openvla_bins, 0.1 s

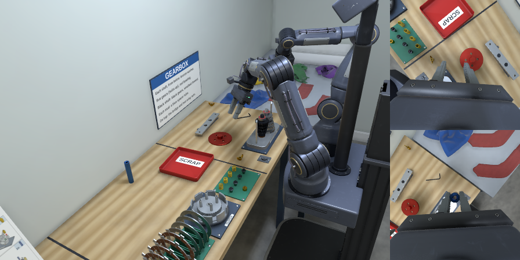R 399 -267 1527, 1 57 82, 98 -16 11, 21. L 173 -74 1414, -35 87 36, -31 -46 83, 43. Base. Camera 860, -9 -85 -52

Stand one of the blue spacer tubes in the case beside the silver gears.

122 136 120 128 128 128 0 109 133 125 128 128 131 99 128 128 128
